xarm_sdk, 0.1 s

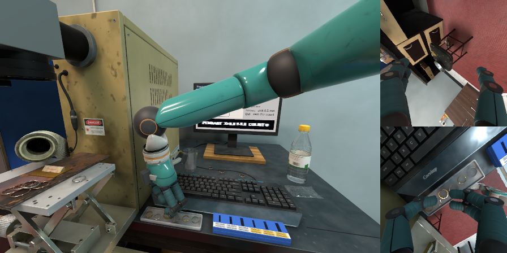R 488 -204 782, 1 -15 -99, -99 -14 1, 20, tips 0 -19 130, 12 17 130, -12 17 130. L 94 322 613, 82 -8 -57, -41 60 -68, 126, tips 0 75 145, 12 -74 147, -12 -74 147. Base. Head -36 12. Camera 183 -55 1072, 79 -58 -21, -59 -81 0
right.set_servo_cartesian([488.5, -203.6, 782.2, 179.6, -8.4, -82.1])
right.set_gripper_position(132)
right.move_thumb(0.0, -19.4, 129.8)
right.move_index(11.5, 17.3, 130.1)
right.move_middle(-11.5, 17.3, 130.1)
left.set_servo_cartesian([94.3, 321.7, 612.9, -129.9, 27.6, -116.5])
left.set_gripper_position(850)
left.move_thumb(0.0, 75.1, 145.5)
left.move_index(11.5, -74.0, 146.6)
left.move_middle(-11.5, -74.0, 146.6)
base.move(0.0, 0.0, 0.0)
head.move(-36.1, 11.9)

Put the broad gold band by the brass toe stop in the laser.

right.set_servo_cartesian([488.8, -210.0, 768.2, 179.7, -8.4, -82.1])
right.set_gripper_position(134)
right.move_thumb(0.0, -18.9, 129.7)
right.move_index(11.5, 17.4, 129.9)
right.move_middle(-11.5, 17.4, 129.9)
base.move(0.0, 0.1, 0.0)
